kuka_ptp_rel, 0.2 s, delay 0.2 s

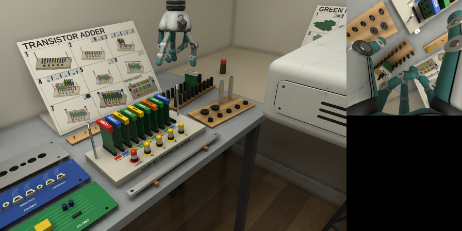R joints 10 43 91 6 48 -17, 634 -81 176, -3 8 -100, 100 6 -2, 60, tips 0 -74 146, 111 -36 129, 12 17 147, -12 16 146, 16 5 117. Torso joints 783. Base. Camera 29 490 441, 64 -58 -50, -69 -72 -4

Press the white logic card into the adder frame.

PTP_REL {A1 2.77, A2 4.69, A3 -6.41, A4 0.44, A5 2.21, A6 -4.14}
GRIP(60.1)
